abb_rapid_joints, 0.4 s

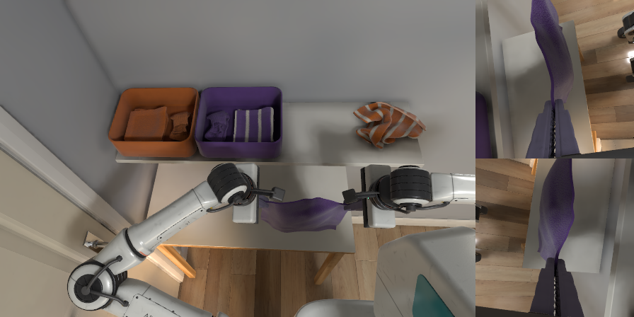R joints 129 22 -99 112 -69 72 -3, 392 3 1139, 25 17 -95, 97 -1 26, 3. L joints 133 68 -106 124 -68 81 -35, 393 223 1139, 25 -24 -94, -97 0 -26, 3. Torso joints 403. Base. Camera 61 202 1923, 51 11 -86, 6 -99 -8
T_ROB_R: MoveAbsJ [128.8,21.8,-99.4,111.7,-68.8,71.9,-3.1], vmax, fine, tool0;
T_ROB_R: g_MoveTo 3.2;
T_ROB_L: MoveAbsJ [132.6,67.7,-105.7,124.2,-67.9,81.1,-35.1], vmax, fine, tool0;
T_ROB_L: g_MoveTo 3.1;
Set_torso [403.4];
Set_base [0.0,0.0,0.0];

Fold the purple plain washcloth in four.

T_ROB_R: MoveAbsJ [129.4,21.7,-99.9,111.7,-68.3,71.6,-3.3], vmax, fine, tool0;
T_ROB_R: g_MoveTo 5.2;
T_ROB_L: MoveAbsJ [132.8,67.7,-105.7,124.2,-67.7,81.2,-35.2], vmax, fine, tool0;
T_ROB_L: g_MoveTo 4.8;
Set_torso [364.6];
Set_base [0.1,0.0,0.0];
